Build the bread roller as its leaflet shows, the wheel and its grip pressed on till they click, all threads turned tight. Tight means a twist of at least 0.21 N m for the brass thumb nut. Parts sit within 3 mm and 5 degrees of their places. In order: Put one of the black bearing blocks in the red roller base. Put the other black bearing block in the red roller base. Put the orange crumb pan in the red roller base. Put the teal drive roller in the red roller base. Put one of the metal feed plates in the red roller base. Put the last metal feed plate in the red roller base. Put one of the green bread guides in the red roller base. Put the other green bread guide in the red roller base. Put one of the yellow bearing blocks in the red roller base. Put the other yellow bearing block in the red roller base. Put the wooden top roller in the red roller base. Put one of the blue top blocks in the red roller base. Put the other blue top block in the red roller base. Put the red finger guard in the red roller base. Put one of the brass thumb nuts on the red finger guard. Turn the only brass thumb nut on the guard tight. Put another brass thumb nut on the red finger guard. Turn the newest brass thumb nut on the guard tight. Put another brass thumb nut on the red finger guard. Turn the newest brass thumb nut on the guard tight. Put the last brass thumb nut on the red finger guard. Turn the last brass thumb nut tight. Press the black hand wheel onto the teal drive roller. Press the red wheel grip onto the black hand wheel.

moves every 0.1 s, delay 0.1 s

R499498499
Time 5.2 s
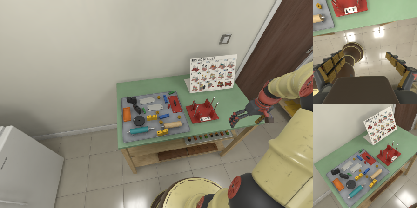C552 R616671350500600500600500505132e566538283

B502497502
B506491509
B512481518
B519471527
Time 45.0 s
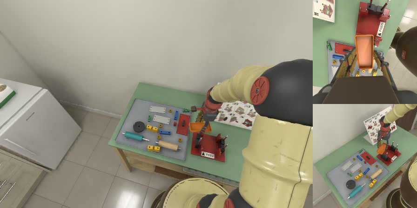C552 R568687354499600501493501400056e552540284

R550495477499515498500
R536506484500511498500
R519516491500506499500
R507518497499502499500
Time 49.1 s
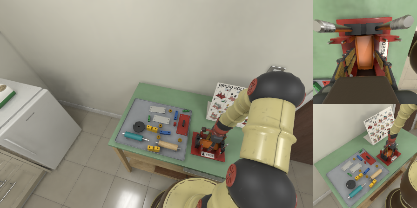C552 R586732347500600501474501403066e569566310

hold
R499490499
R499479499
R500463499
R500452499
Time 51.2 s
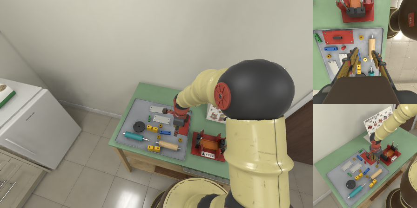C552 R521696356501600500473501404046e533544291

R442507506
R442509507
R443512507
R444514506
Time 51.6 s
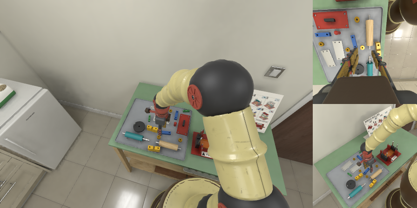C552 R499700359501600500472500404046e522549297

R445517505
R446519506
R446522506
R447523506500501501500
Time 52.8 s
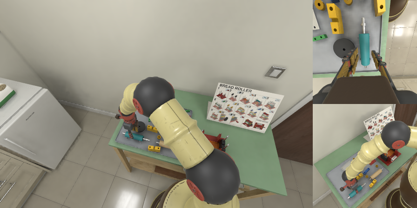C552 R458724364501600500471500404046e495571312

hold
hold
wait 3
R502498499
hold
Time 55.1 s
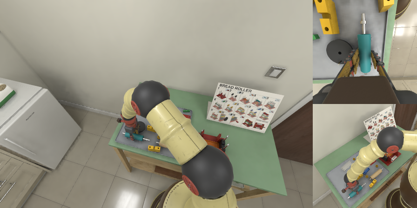C552 R458734364500600500472500404038e493578315

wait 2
R501489499
R502479499
R505464499
R512456497
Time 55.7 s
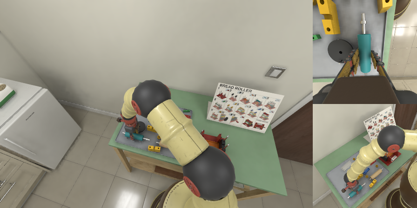C552 R458729364500600500472500404038e496573312

R527456496
R543463494
R553468493
R554469493
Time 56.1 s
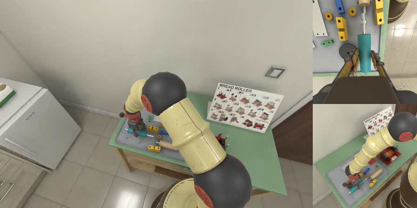C552 R470714363499600501472501404038e507560306

R554470493
R554471493
R555473493
R556475492
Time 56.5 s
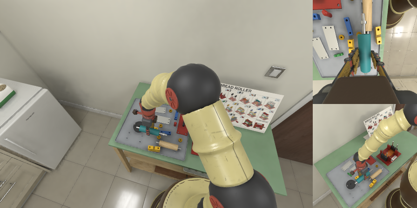C552 R491703360499600501472500404038e520550298

R557479492499499499500
R558481492
R559484492
R560485492
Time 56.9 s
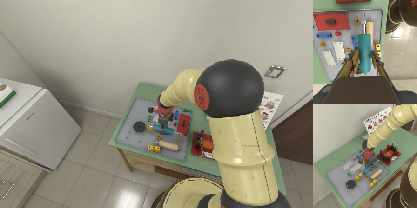C552 R513695357499600500473500404038e532544291

R560487492
R560489492
R560491492
R561491492
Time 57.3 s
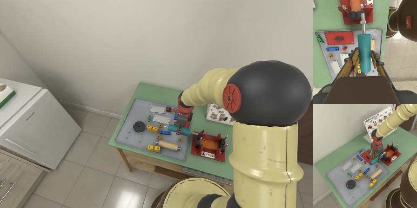C552 R536691354499600500473500404038e541541285

R561490492
R561490492500499499500
R560490493
R560491493
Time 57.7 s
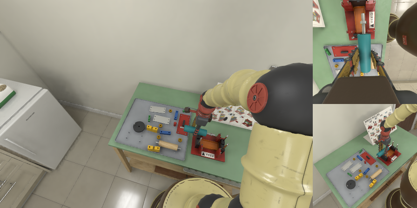C552 R560688350498600500474500404038e549540282

R560491493500500498500
R556493493
R541503495
R523514497
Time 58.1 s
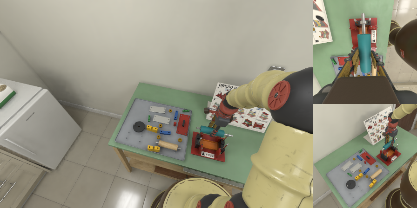C552 R582686347499600501474500404038e556540281

R508518498
R501512500
R499504499
hold
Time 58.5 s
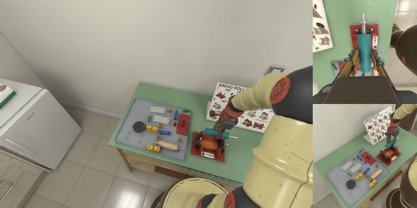C552 R586692347500600500474500404038e558543285

hold
hold
hold
hold
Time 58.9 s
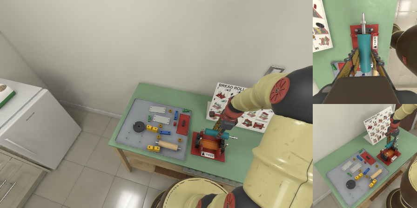C552 R586692347500600500474500404038e558543285

R499498499
R498498499
hold
hold
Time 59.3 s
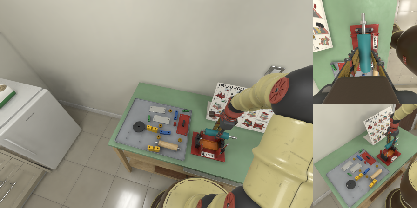C552 R586692347500600500474500404038e558543285

R499498499
hold
hold
R500504498
R500511497
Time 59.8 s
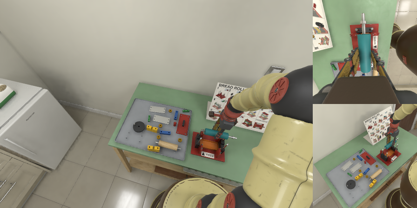C552 R586693347500600500474500404038e558543286

R500521497
R501526499
R500531499500499499500
R500532499
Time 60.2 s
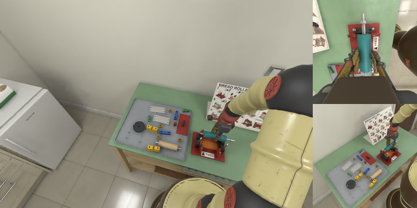C552 R586704347500600500474500403038e561548293

R499531499
R499529498501500500500
R499522499
R499515498
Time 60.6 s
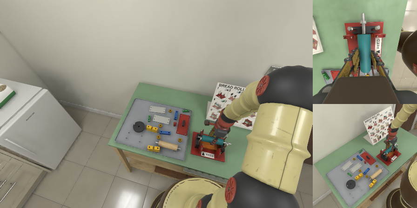C552 R586717346500600500474500403038e564555300

R500508499
R499506499
R499506499
R499507499500500500510
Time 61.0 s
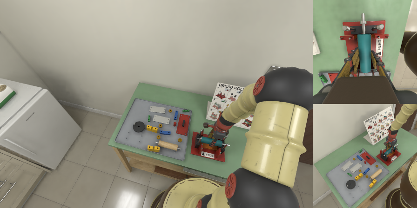C552 R586721347501600500474500403038e566558303

R500506499
R500505499
R500502499
hold
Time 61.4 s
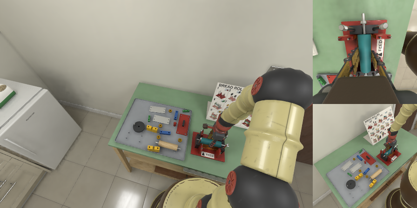C552 R586723347500600500474500403046e566560305

hold
hold
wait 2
R499489499
R499478499
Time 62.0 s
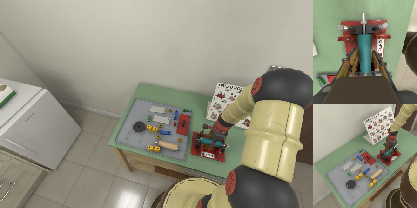C552 R586723346500600500474500403048e566559304

R499462499
R498452499500500500523
R497444501
R492446506
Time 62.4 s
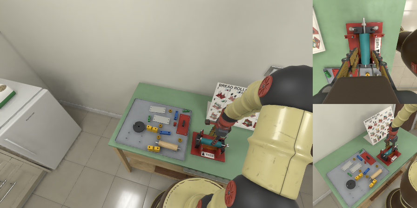C552 R585705347501600501474501403048e561548293

R479463518
R465483531499499500500
R456498538
R455503540499498501500
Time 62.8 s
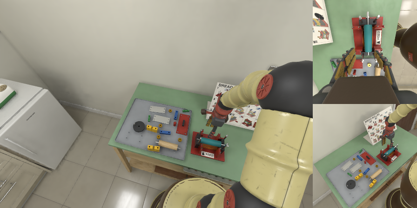C552 R574696358501600500475500403071e554546294

R455505538
R455505537501499501500
R455504538501499501500
R455504538501498501500
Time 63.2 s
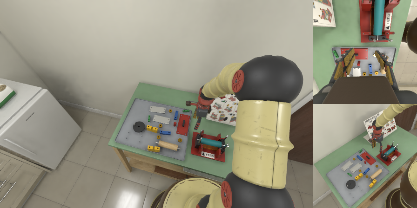C552 R556698373501600499477500403071e547550304

R455506539
R456507539501499501500
R456509538501499501500
R457511538501498501500
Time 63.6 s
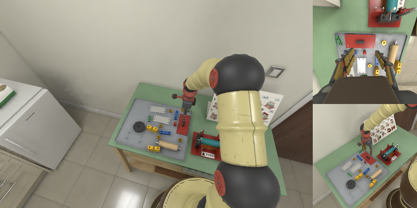C552 R539701389501600499479500402071e540557314

R457515537
R458518537501499501500
R459522536501499501500
R461525535501498501500
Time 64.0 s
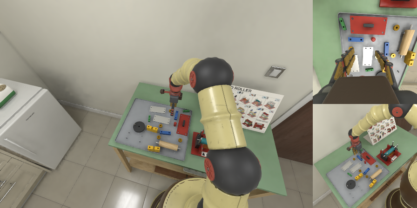C552 R522708404501600499481499402071e531568326

R462527534
R462527534502499501500
R463528533502499501500
R466529530
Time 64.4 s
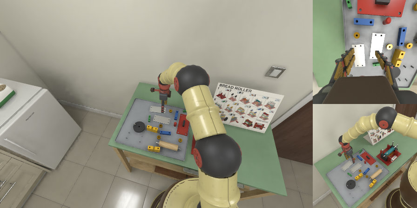C552 R507719418501600499483499402071e523584337

R476530521501499501500
R489528510
R498520502
R501512499
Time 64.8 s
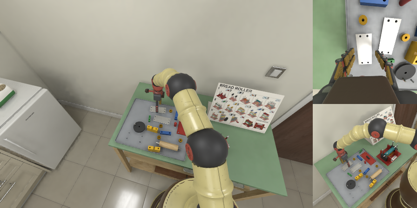C552 R501731423501600499484499401071e519596342

hold
R501502499
hold
Re499503506
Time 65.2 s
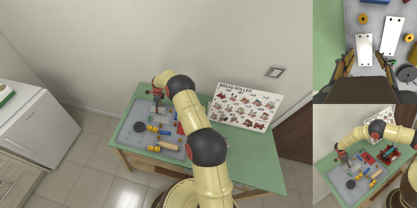C552 R500733424500600500484500401071e519597343

hold
hold
hold
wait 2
R502497498
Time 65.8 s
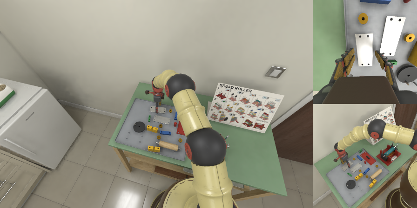C552 R500733424500600500484500401071e519596343

hold
hold
hold
R502503499
R502507500500499500460
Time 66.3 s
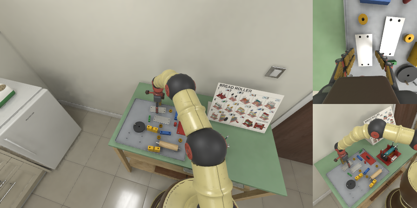C552 R501732424500600500484500401071e519596343

R502510500500499500460
R501507500501500500460
R501504499
R501499498500500500460
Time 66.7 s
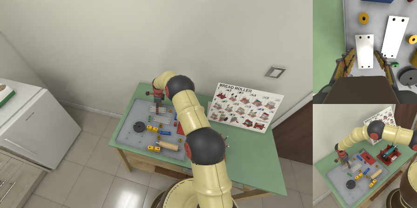C552 R501736424500600500484500401063e519599344

R501498498500500500460
R501498499500500500490
R501498499500500500490
R501498499500500501490
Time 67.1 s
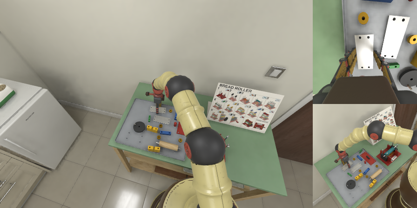C552 R501737424500600500484500401057e519599344

hold
hold
hold
R501498499500500500500
hold
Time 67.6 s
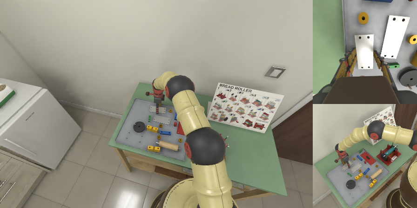C552 R501736424500600500484500401057e519599344

hold
R501489499
R502479499
R506464496
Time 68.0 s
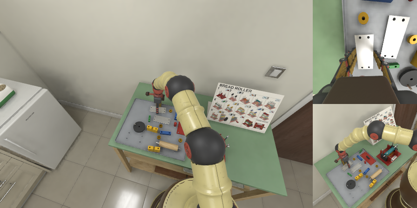C552 R501735424500600500484500401057e519596343

R513458489
R527461480
R540471471499501500500
R548478466499502500500
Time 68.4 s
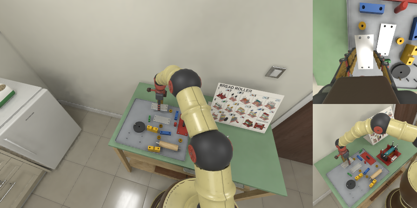C552 R508721419500600501484501401057e525582336

R549479466
R548479465499502500500
R548479464499502499500
R548478465
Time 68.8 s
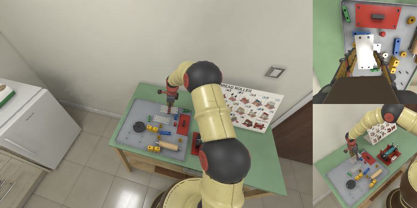C552 R526713405499600501481501402057e535569327

R549479465499501499500
R549479466499502500500
R549480466
R549480465499502499500
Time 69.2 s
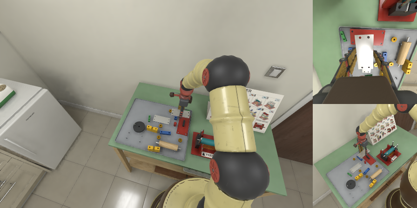C552 R545705392499600501479501402057e544558316

R548479465
R548479465499502499500
R548479465
R548479465499502500500
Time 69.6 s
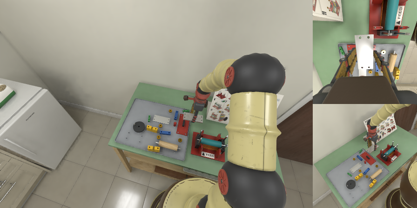C552 R563698378500600501477501403057e552551305

R548479466
R548479466499501499500
R545482468499501499500
R533496476
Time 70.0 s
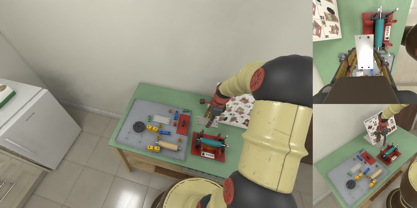C552 R582690364499600501475500403057e558545294

R520510486499501499500
R507516494
R502512498500500499500
R499505499
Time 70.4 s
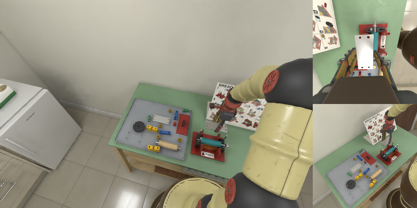C552 R589694360500600500474499403057e561547295

hold
hold
hold
hold
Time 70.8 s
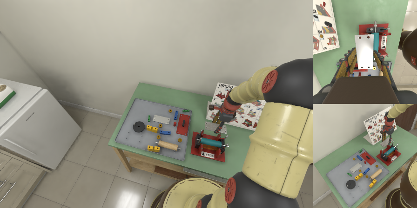C552 R589695359500600500474500403057e561547295

hold
hold
R498498499
R498498499
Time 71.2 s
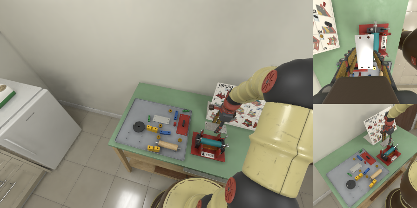C552 R589695359500600500474500403057e561547295

hold
hold
R500505498
R500513498501500499500
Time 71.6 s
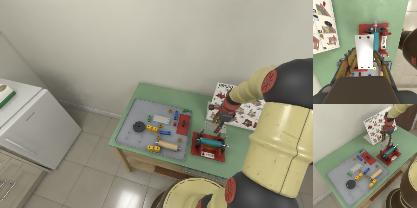C552 R589695360500600500474500403057e562547296

R500524498
R500529499
R500529498
R500522499
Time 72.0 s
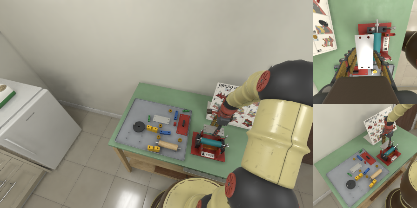C552 R589707359501600500474501403057e564553302

R499514498
R499508499
R499506499
R499507499
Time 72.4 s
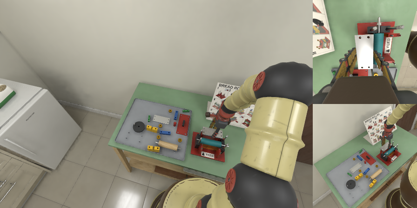C552 R589712359501600501474501403057e565556305

R499508499
R499509499500500500510
R500508499
R500506499
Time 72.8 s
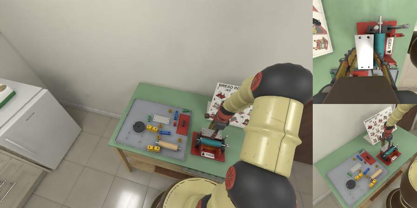C552 R589716359501600501474501403057e566558307

R500502499
hold
hold
hold
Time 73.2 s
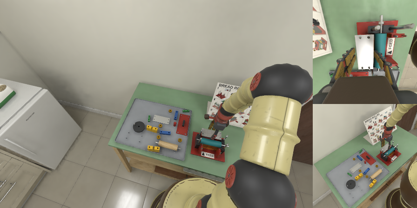C552 R589717359501600501474501403066e567559308

R499499499
hold
hold
hold
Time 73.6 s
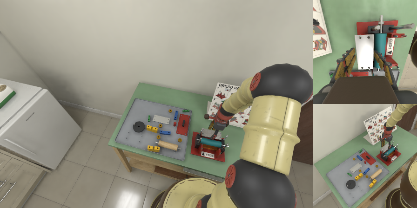C552 R589717359501600501474501403066e567559308

hold
R499490498
R499478499
R500462499
R497453499
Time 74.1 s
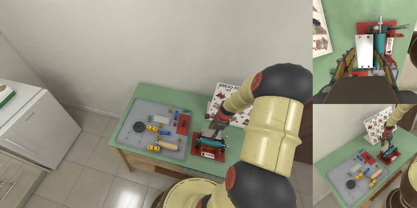C552 R589712359501600501474501403067e565554303

R487451505
R474457512
R459473519
R450488523
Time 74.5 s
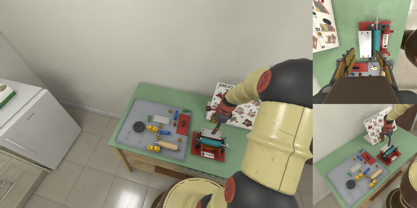C552 R583695363501600501474502403067e557547297

R445499525
R445503525500501501500
R446507524
R448512523
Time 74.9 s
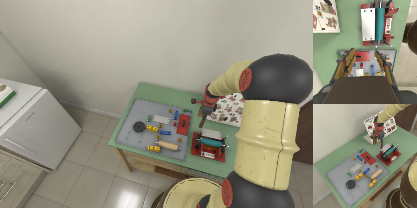C552 R562695373502600500473501404067e549549302

R449518523
R450523523
R451526522
R452526522
